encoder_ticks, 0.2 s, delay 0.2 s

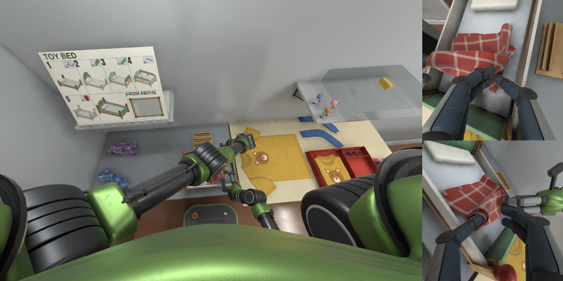R joints -11 -40 110 38 -53 -4, 319 -96 115, 82 34 -47, 58 -47 67, 30, tips 0 -24 146, 12 23 146, -12 23 147. L joints -50 46 12 -37 -74 -120, 435 -87 84, -35 50 -79, 94 19 -30, 0, tips 0 8 146, 12 -4 148, -12 -6 147. Torso joints 748. Base. Camera 97 -6 975, 47 -3 -88, -6 -100 0
1923,1594,3303,2485,1443,2006,30,0,-24,146,12,23,146,-12,23,147,1483,2572,2181,1626,1211,684,0,0,8,146,12,-4,148,-12,-6,147,748,0,0,2048

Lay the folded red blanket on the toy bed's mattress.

1822,1549,3343,2424,1496,2118,30,0,-25,146,12,23,146,-12,23,147,1483,2570,2186,1626,1209,682,0,0,-10,137,12,11,140,-12,8,141,748,0,0,2048
